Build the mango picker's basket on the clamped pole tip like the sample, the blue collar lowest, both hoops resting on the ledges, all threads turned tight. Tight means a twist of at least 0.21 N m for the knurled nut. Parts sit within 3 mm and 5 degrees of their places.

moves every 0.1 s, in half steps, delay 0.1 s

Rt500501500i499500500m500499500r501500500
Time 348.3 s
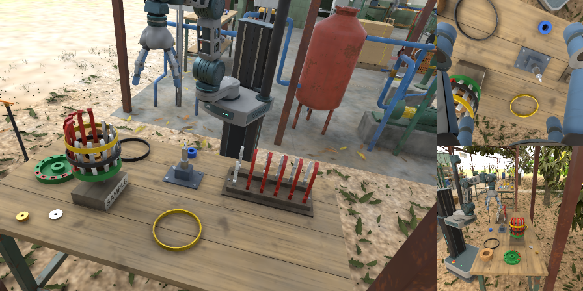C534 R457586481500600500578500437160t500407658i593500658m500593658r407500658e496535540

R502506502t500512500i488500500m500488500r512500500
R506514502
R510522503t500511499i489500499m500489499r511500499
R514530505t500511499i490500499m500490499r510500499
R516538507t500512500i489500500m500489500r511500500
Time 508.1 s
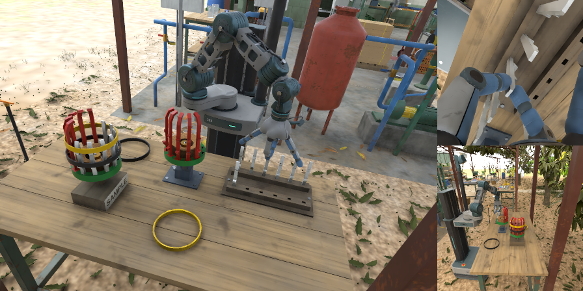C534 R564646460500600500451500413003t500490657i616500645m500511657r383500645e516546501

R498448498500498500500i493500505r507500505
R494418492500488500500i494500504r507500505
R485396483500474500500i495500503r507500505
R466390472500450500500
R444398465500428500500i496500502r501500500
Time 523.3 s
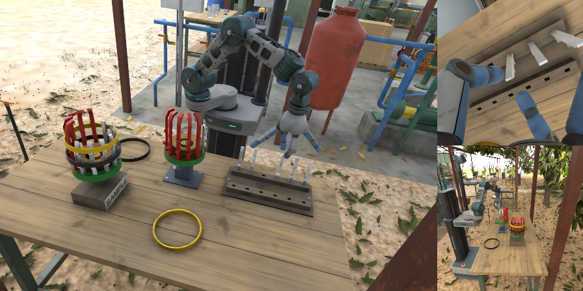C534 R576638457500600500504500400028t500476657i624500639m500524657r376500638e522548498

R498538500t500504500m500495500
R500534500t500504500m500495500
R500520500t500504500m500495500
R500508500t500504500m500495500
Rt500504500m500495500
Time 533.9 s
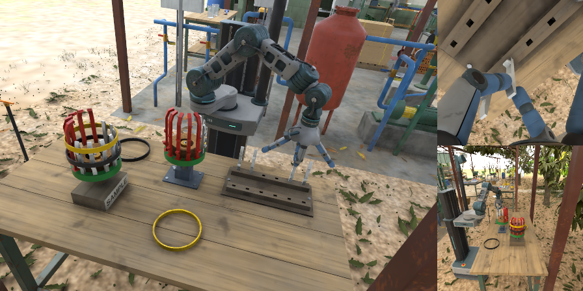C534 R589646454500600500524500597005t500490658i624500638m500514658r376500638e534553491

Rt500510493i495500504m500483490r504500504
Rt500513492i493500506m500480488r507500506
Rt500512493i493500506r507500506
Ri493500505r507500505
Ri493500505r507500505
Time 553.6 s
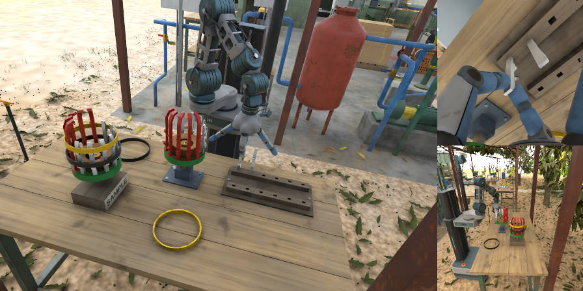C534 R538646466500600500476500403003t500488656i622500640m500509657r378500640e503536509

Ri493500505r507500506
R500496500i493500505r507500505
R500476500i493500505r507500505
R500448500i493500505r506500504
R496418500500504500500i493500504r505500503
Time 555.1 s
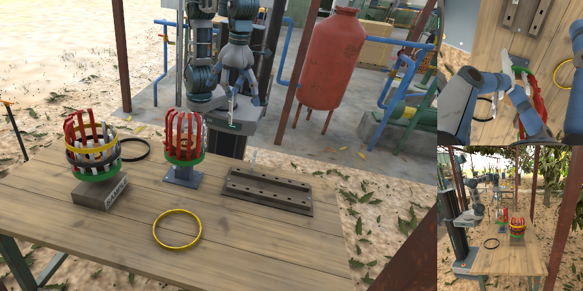C534 R518587465501600499431500427001t500489656i598500655m500509657r401500655e488535529

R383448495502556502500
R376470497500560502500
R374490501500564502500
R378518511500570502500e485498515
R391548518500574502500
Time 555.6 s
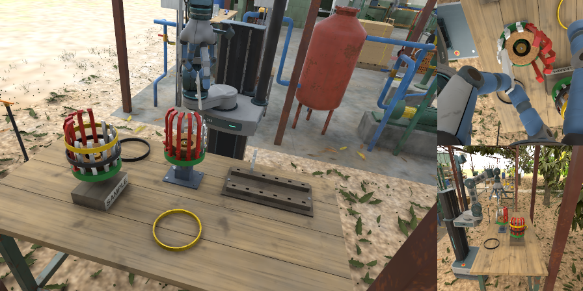C534 R488575464501600500404501472001t500489656i597500656m500509657r403500656e487535532

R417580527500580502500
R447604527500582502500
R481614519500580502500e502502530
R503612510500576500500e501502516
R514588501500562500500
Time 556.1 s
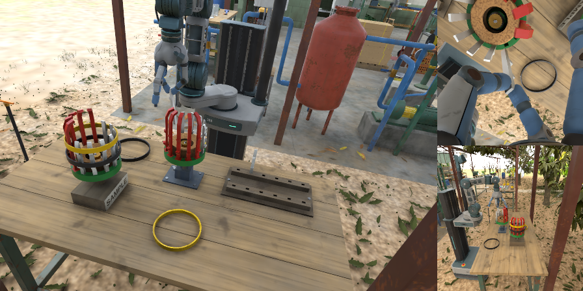C534 R470597469500600500410500543001t500489656i597500656m500509657r403500656e486535539

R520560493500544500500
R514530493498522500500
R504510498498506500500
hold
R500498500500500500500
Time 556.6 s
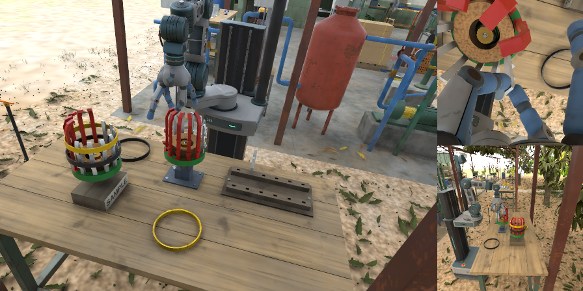C534 R473611469500600500429500571002t500489656i597500656m500509657r403500656e487535539

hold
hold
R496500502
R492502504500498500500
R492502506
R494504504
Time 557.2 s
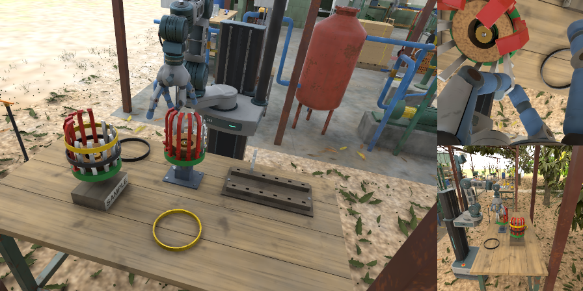C534 R472611469500600500429500570001t500489656i597500656m500509657r403500656e487535539

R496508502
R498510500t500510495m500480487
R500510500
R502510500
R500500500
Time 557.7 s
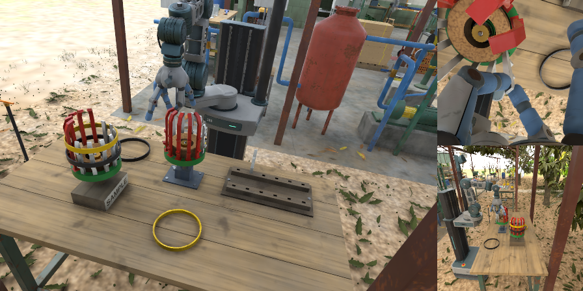C534 R471613470500600500429500570001t500489656i597500656m500509656r403500656e486535539

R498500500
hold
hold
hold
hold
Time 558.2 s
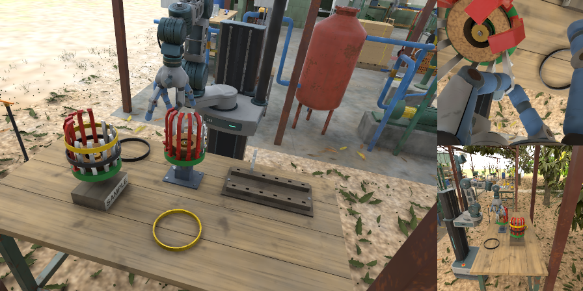C534 R471613470500600500429500570001t500488656i597500656m500509656r403500656e486535539

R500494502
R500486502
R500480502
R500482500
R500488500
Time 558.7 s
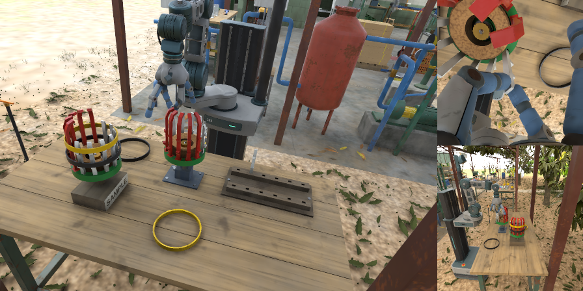C534 R471610470500600500429500570002t500488656i597500656m500509656r403500656e487536540

hold
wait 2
R500502500
R498506500
R496510500
R496510500
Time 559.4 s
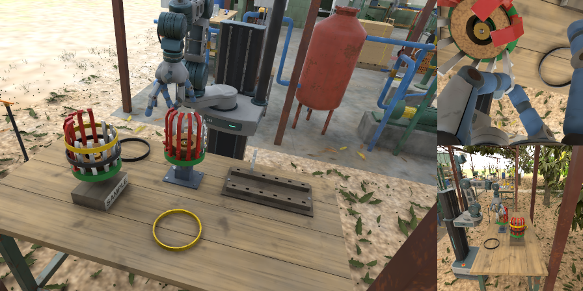C534 R471609470500600500429500570002t500488656i597500656m500509656r403500656e487536540

R498510500
R500510500
R500510500
R502508500
R504508500
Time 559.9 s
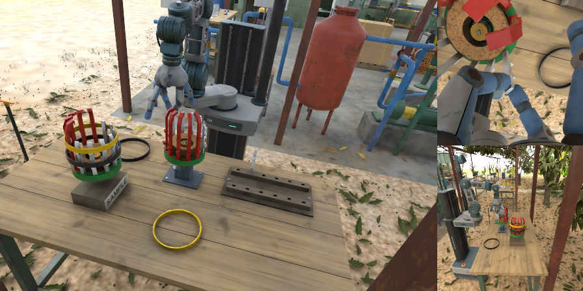C534 R470612470500600500429500570002t500488656i597500656m500509656r403500656e487535539

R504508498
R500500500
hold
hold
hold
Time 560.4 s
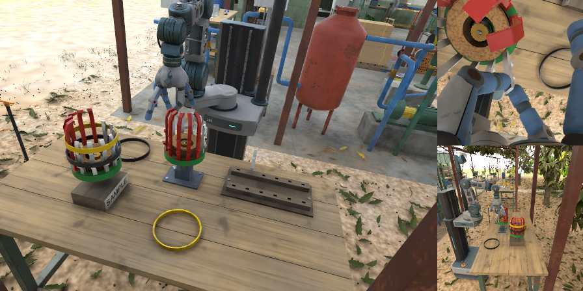C534 R470613470500600500429500570001t500488656i597500656m500509656r403500656e487536539

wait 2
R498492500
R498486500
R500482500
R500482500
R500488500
